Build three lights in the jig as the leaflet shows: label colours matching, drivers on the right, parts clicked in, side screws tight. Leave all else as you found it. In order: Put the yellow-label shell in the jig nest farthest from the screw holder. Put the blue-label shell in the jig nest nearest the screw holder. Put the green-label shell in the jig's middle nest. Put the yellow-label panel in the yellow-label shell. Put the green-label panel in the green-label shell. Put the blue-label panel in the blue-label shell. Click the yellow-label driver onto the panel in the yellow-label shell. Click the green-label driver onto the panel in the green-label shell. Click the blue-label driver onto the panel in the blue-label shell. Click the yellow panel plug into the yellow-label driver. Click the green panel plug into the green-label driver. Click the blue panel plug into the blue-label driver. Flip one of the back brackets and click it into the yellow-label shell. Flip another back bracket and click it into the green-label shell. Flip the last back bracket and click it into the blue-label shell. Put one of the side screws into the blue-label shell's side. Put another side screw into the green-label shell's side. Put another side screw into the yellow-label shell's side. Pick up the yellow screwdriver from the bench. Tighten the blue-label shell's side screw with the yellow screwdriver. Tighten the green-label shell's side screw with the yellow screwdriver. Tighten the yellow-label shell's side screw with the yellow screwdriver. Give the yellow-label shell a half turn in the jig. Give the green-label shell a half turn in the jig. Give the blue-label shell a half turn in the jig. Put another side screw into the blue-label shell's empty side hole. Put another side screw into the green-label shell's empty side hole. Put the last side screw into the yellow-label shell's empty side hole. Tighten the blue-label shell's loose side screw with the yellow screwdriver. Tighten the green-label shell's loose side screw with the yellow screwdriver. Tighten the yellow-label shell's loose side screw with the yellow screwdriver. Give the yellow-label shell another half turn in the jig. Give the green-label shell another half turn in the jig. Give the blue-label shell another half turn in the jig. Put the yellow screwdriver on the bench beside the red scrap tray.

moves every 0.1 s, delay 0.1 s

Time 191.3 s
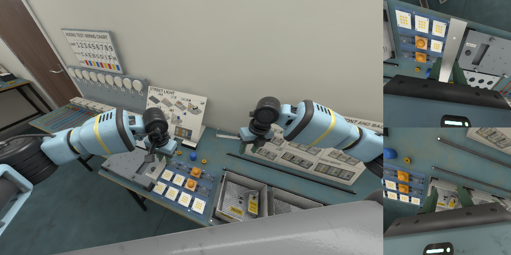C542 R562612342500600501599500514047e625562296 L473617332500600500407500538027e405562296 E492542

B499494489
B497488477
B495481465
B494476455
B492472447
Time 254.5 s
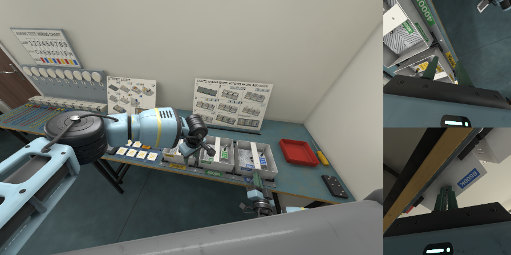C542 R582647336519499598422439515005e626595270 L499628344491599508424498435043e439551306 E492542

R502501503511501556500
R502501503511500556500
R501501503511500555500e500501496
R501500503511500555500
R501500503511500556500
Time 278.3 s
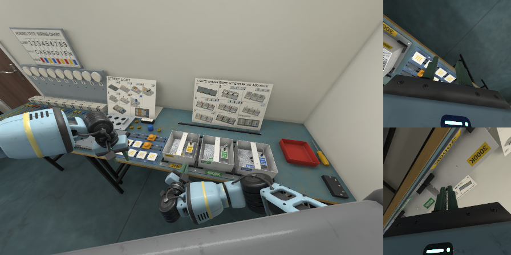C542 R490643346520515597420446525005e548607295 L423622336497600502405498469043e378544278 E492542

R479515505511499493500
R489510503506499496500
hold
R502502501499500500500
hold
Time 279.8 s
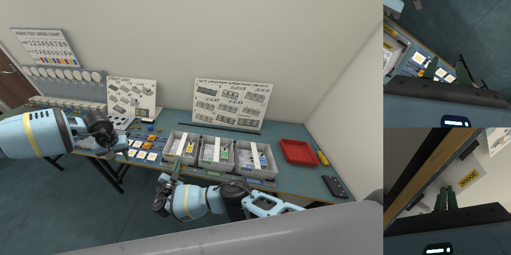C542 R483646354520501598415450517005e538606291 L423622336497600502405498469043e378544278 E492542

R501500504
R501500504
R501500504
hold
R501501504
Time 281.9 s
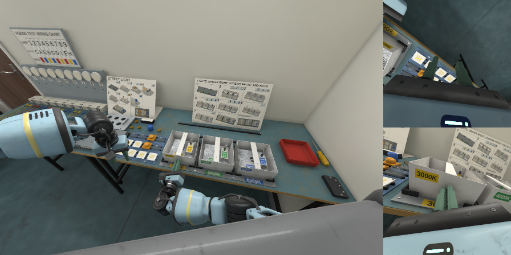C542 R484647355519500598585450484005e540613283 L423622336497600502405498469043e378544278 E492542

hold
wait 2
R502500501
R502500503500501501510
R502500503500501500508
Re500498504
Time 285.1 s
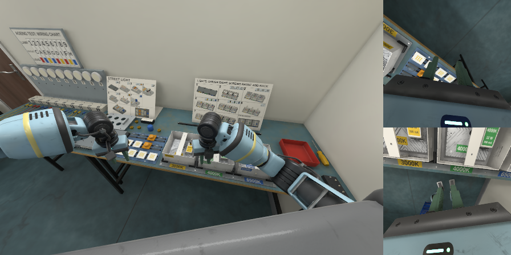C542 R517624337500600500599500515020e582596305 L423622336497600502405498469043e378544278 E492542

B503499497
B513496488
B526491475
B538486463
R502503505 B548482454
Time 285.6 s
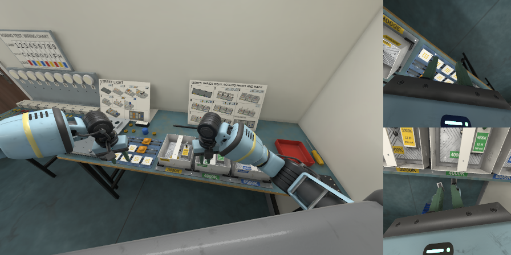C542 R517624338500600501599499515020e582596306 L423621336497600503405498469043e379544279 E492542

B554480447
B557478444
B556478445
B552480450
B544484456
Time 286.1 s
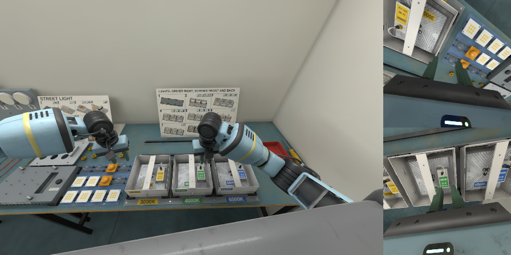C542 R517624337500600500599500515020e580596303 L423622336497600502405498469043e377544272 E492542

B534488466
B522492478
hold
hold
hold
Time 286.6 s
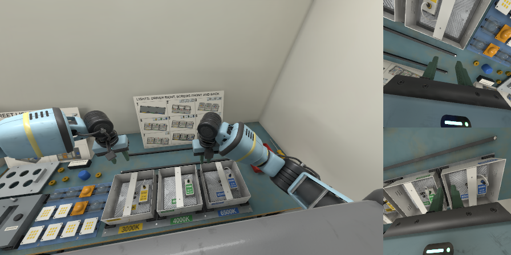C542 R517625337500600500599500515020e582596304 L423622336497600502405498469043e378544277 E492542

hold
hold
hold
hold
hold
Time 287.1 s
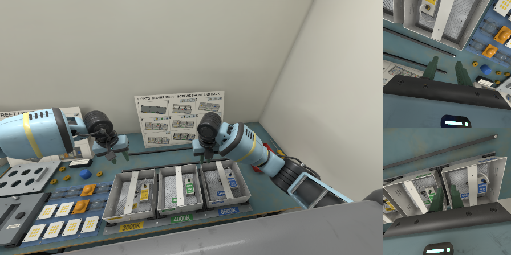C542 R517624337500600500599500515020e582596305 L423622336497600502405498469043e378544278 E492542

hold
hold
R516501505500500499514e516490503
R532501510500500497500e533479505
R545501515501501496500e542470504
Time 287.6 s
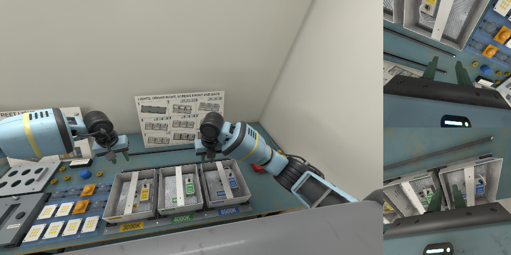C542 R524625339502600500599498515034e589592306 L423622336497600502405498469043e379544278 E492542

R550502516501501496500e544466502
R553502517500500496500e541469497
R553502517500500496500e534480492
R552501517501501496500e529486489
R553503516500501495500
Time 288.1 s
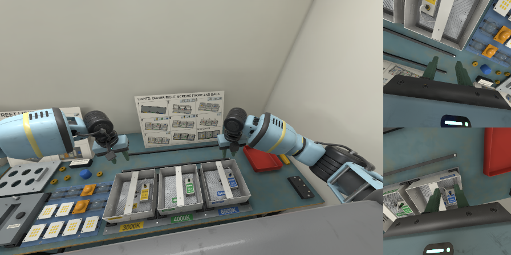C542 R549626348509600501599491513034e606580305 L423622336497600502405498469043e378544278 E492542

R553502517500501495500
R553502518501501495500
R552502517501501495500
R552502517501501495500
R552502517501500496500
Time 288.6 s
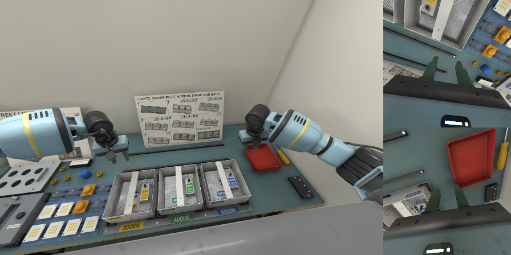C542 R580627358519598502598481511034e619573298 L423621336497600502405498469043e378544278 E492542

R553502517501500496500
R553502516500501495500
R552502517501501495500e507491497
R552502517501501495500e505491498
R553502517501501495500e502497500
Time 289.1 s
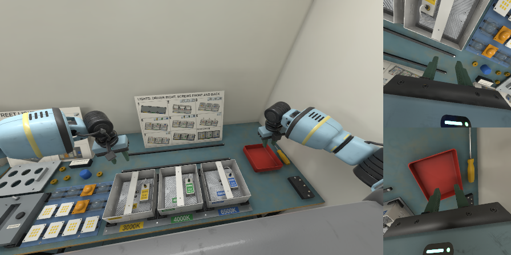C542 R606628366526597502596474510034e624570295 L423622336497600502405498469043e378544278 E492542

R552504517501501495500
R550509516501501496500
R540520514501500496500
R529534510
R514538505500500498500
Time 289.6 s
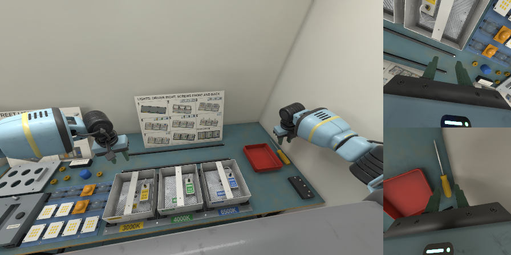C542 R631634374533594503594467509034e622570296 L423621336497600502405498469043e378543278 E492542

R504532502
R499519500
R499506500501500500500
hold
hold
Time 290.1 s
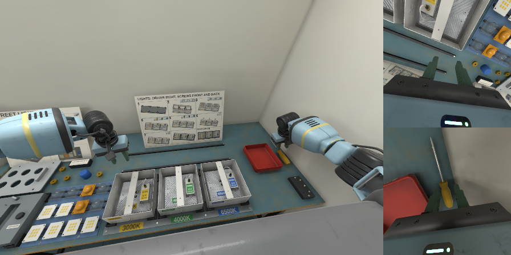C542 R634645375534594503594466508034e617575298 L423621336497600502405498469043e378544278 E492542

hold
R502510501500501500497
R504519501
R502521501
R502517501
R501515501
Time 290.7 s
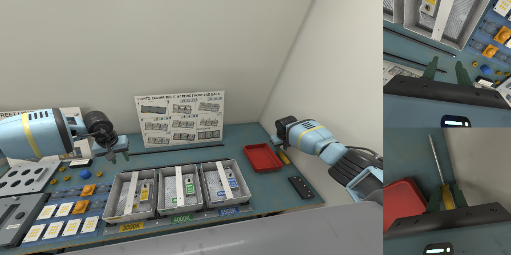C542 R635652376534594503594466508031e613578300 L423621336497600502405498469043e378544278 E492542

R500513500500501500500
R499508500
hold
R500504500499500500470
hold
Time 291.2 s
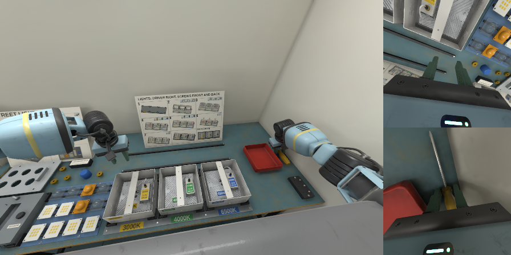C542 R636655376534594503594466507030e611580302 L423622336497600502405498469043e379544278 E492542

hold
R502503499
hold
hold
R498491499
R493480498
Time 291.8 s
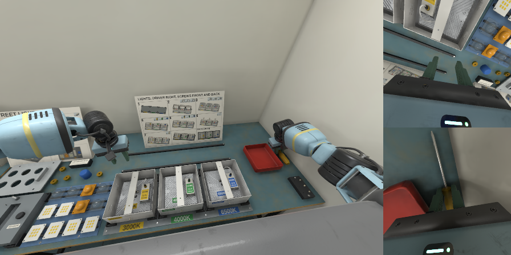C542 R635656376534594502594466507021e611580302 L423621336497600502405498469043e378544278 E492542

R482472496
R471472492e516488491
R463472490500500500500
R460472490
R459473489
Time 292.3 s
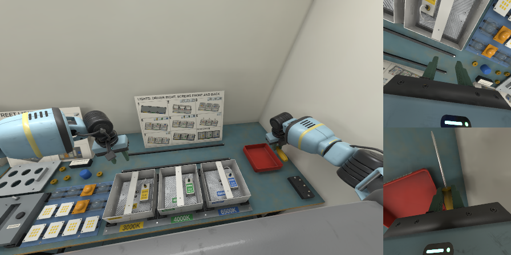C542 R623643373534594503594466507021e619575297 L423621336497600502405498469043e378544278 E492542

R458472488
R458472488
R459473489
R466478491
R475483494
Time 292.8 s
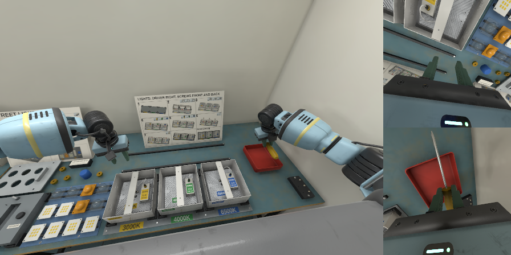C542 R599627366534594503594466507021e619573298 L423622336497600502405498469043e378544278 E492542

R486491497
hold
hold
R500500500
hold
L501501499501498498500
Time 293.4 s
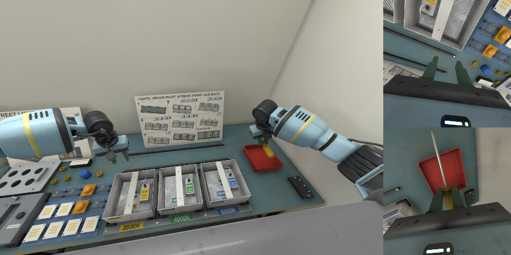C542 R594624365534594502594466507021e618573299 L423622336497600502405498469043e378544278 E492542

L504501497502494494500
L507502495504487489500
L510500493506481484500
L513497492506476479500
L514491491506472475500
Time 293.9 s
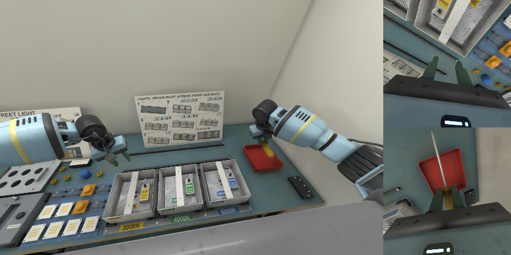C542 R594624365534594502594466507021e618573299 L426622334511599509413514453043e373546272 E492542

L512486490505470473500
L510480491504470473500
L508477492503473474500
L505477492502477477500
L503480493501482481500
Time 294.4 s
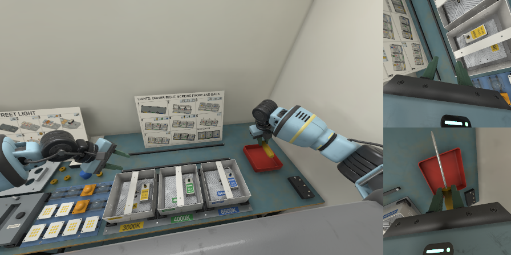C542 R594624365534594502594466507021e618573299 L433612329546581536470552420043e361550248 E492542

L502486496501488487500
L501493498500494493500
hold
hold
hold
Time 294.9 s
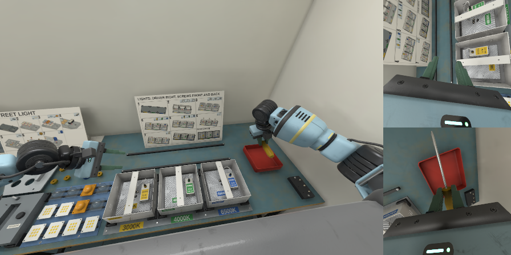C542 R594624365534594502594466507021e618573299 L433607327553573544492556417043e360550243 E492542

hold
L501501500500499499500
L504502499500498496500
L507503498499496492500
L509504498499493489500e499509494
L511504497499491487500e499511493
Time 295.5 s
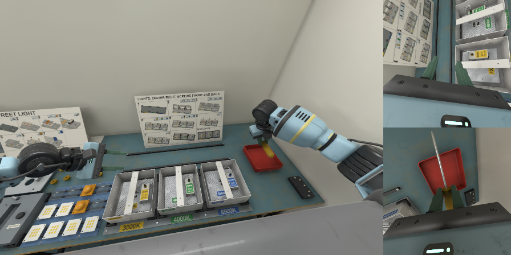C542 R594624365534594502594466507021e618573299 L435608327556570545498556417043e359551242 E492542

L512504495498490484500e499511491
L512503495497489481500e499511490
L511501494497488479500e499511488
L511501492496487477500e499511488
L509499491496487476500e499510487
